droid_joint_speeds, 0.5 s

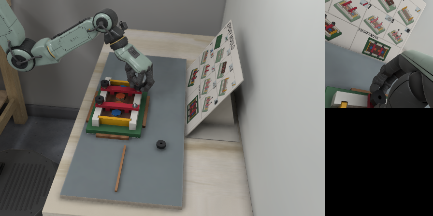R joints 3 15 110 -14 -90 20, 644 -61 101, 0 0 -100, 89 -46 0, 17, tips 8 37 146, 33 69 148, 11 78 150, -13 51 68. Torso joints 696. Base. Camera 680 -1147 892, 4 77 -64, 100 0 7

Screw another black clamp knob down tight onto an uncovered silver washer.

[-0.10, 0.04, -0.07, -0.27, -0.12, 0.40, 0.98, 0.009, 0.001, -0.002, 0.000, 0.000, 0.000, 0.000, -0.002, -0.003, 0.000, 0.002, -0.002, 0.000, 0.000, 0.000, 0.000]
